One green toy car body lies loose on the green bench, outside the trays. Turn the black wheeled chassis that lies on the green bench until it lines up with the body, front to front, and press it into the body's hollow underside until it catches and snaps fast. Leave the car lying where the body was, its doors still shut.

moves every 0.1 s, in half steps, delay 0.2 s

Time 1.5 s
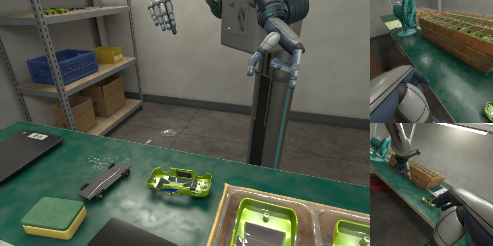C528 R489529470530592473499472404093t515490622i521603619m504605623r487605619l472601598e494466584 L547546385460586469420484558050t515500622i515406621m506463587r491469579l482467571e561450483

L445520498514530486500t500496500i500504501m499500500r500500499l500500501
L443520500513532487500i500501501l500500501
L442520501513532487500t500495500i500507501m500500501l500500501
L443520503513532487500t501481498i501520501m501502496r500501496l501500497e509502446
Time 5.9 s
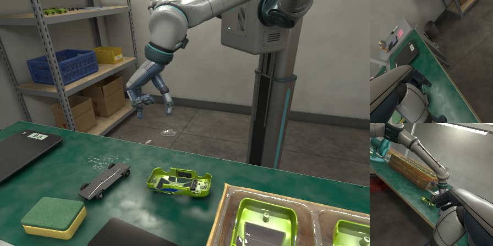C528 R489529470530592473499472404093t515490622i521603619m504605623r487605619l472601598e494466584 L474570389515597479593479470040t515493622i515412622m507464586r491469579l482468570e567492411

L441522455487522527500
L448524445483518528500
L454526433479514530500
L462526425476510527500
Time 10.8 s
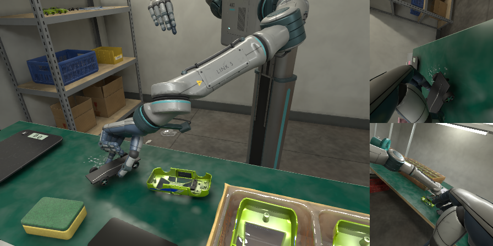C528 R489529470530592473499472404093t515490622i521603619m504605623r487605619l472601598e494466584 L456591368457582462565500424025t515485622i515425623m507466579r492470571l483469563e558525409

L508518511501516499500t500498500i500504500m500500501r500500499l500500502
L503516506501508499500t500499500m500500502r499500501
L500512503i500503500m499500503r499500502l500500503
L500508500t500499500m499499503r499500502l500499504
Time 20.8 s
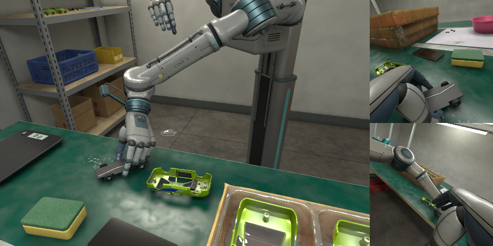C528 R489528470530592473499472404093t515490622i521603619m504605623r487605619l472601598e494466584 L458595371459588477451500587026t515484622i515422623m507464586r492469578l482468570e542515418

Lt500494499i500509499m500502496r500501496
Lt500492499i500508499m500502496r500501496l501501496
Lm500501496r500501496
Lm500501496r500501496l501500497
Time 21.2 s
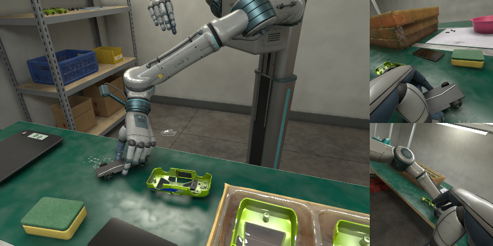C528 R489529470530592473499472404093t515490622i521603619m504605623r487605619l472601598e494466584 L458595371459588477451500587025t515486622i515427623m507466582r492470574l483469566e542515418

Li501507500m500500497r500501496l501500498
Lm500500497r500501496
hold
Lt500496499i501505499r500500498
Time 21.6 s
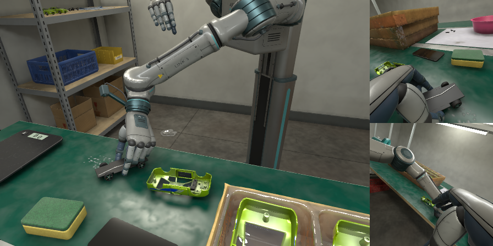C528 R489529470530592473499472404093t515490622i521603619m504605623r487605619l472601598e494466584 L458595371459588477451500587024t515486622i515426623m507467577r492471570l483469562e542515418

L500496500t500497500m500500501r500499500l500499502
L500492500t500498500i500504500m500499503r500499501l500499503
L500482500m500499505r499499502l500499504
L501468499t500494499i500507500m500499503
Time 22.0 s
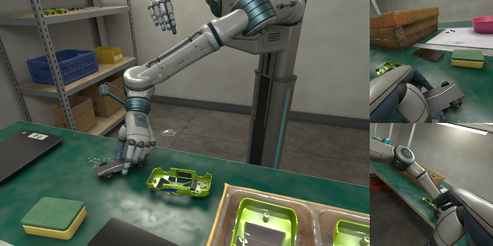C528 R489529470530592473499472404093t515490622i521603619m504605623r487605619l472601598e494466584 L458595371459588477451500587025t515486622i515426623m507467576r492471570l483469562e542515418

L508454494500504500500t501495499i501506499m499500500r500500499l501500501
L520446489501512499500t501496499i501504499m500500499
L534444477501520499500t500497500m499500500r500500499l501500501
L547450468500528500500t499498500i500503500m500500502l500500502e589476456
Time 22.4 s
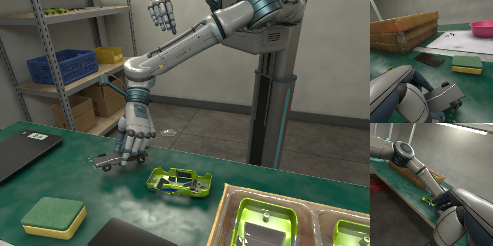C528 R489529470530592473499472404093t515490622i521603619m504605623r487605619l472601598e494466584 L460585370458588478454500589025t515486622i515426623m507466579r492470572l483469564e547509415

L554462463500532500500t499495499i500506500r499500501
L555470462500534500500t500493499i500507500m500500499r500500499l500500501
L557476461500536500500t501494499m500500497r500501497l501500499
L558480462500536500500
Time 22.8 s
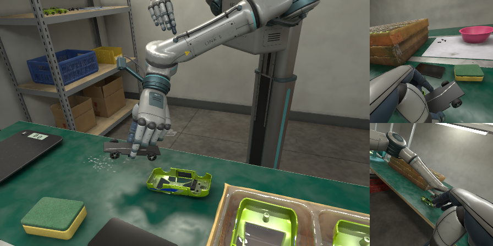C528 R489529470530592473499472404093t515490622i521603619m504605623r487605619l472601598e494466584 L470577364455588487473500596025t514486622i515426623m507466581r492470573l482469565e562505409

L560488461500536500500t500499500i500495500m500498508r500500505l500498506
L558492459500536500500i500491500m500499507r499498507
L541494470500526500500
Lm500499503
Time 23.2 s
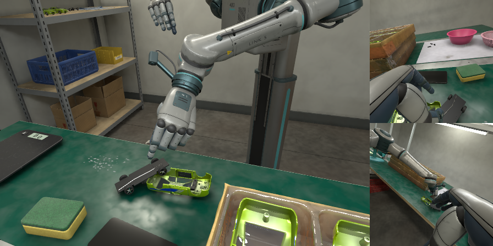C528 R489529470530592473499472404093t515490622i521603619m504605623r487605619l472601598e494466584 L482573356453589500500500600019t515481622i515430623m507465582r492470574l482469566e584507404

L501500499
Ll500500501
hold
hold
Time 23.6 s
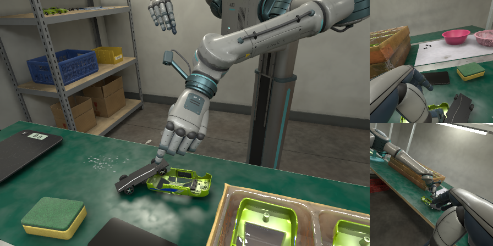C528 R489529470530592473499472404093t515490622i521603619m504605623r487605619l472601598e494466584 L486573353454588504508500600023t515481622i515423623m507464587r491468579l482467570e591510404

L497502503499496499500t500509500i500492500
L491504508499490496500
L486510514497480492500
L482514518496472490500
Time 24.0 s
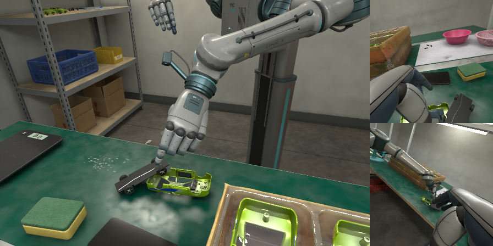C528 R489529470530592473499472404093t515490622i521603619m504605623r487605619l472601598e494466584 L486573354454589502506501600028t515485622i515420623m507464587r491468579l482468570e590509404

L479514521496468487500
L477514520494468486500
L476516521494466486500
L476516521494466486500
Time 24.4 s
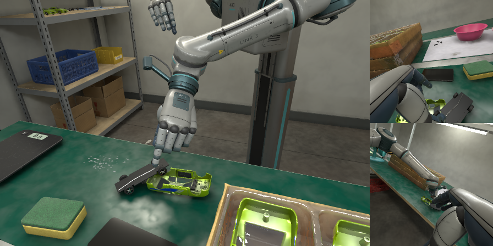C528 R489529470530592473499472404093t515490622i521603619m504605623r487605619l472601598e494466584 L482576357462592491486504599035t515490622i515415623m507464587r491468579l481468570e579505405

L477516523494468486500
L480514520494472489500
L484510516497478492500
L490506510497486494500
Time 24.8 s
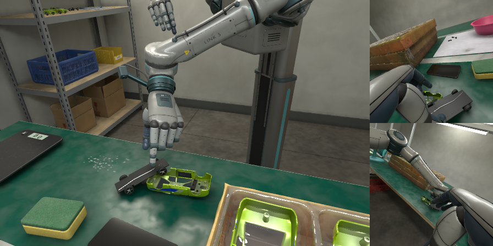C528 R489529470530592473499472404093t515490622i521603619m504605623r487605619l472601598e494466584 L477579361476595479463511592036t515490622i515415623m507464587r491468579l481468570e561503410

L496502504499494496500
hold
L500500500500500500500
hold
